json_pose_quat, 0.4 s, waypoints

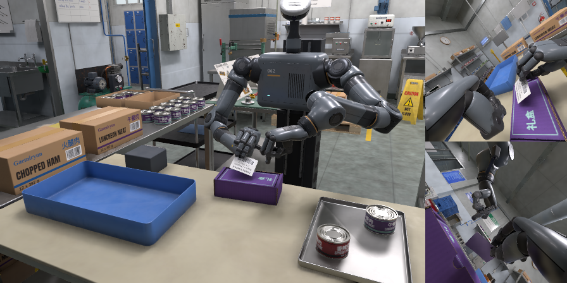R 628 33 970, 92 5 -40, 35 38 86, 0, tips 16 43 124, 24 55 124, 6 53 125, -14 43 56. L 672 149 989, 20 -28 -94, -57 75 -34, 0, tips 31 -41 81, 23 -46 123, 6 -44 75, -13 -40 67. Base. Camera 1543 490 1371, -80 -50 -32, -52 85 -2
{"right": {"position": [0.628, 0.033, 0.970], "rotation": [0.445, 0.453, 0.702, 0.322], "gripper": 0.000, "thumb": [0.016, 0.043, 0.124], "index": [0.024, 0.055, 0.124], "middle": [0.006, 0.053, 0.125], "ring": [-0.014, 0.043, 0.056]}, "left": {"position": [0.672, 0.149, 0.989], "rotation": [0.049, -0.313, 0.933, -0.167], "gripper": 0.000, "thumb": [0.031, -0.041, 0.081], "index": [0.023, -0.046, 0.123], "middle": [0.006, -0.044, 0.075], "ring": [-0.013, -0.040, 0.067]}, "base": [0.000, 0.000, 0.000]}

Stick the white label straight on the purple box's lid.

{"right": {"position": [0.632, 0.034, 0.946], "rotation": [0.331, 0.551, 0.710, 0.289], "thumb": [0.021, 0.070, 0.111], "index": [0.023, 0.041, 0.118], "middle": [0.006, 0.039, 0.117], "ring": [-0.013, 0.043, 0.057]}, "left": {"position": [0.668, 0.129, 0.970], "rotation": [0.029, -0.396, 0.898, -0.191], "thumb": [0.029, -0.039, 0.079], "index": [0.023, -0.052, 0.126], "middle": [0.006, -0.044, 0.076]}}
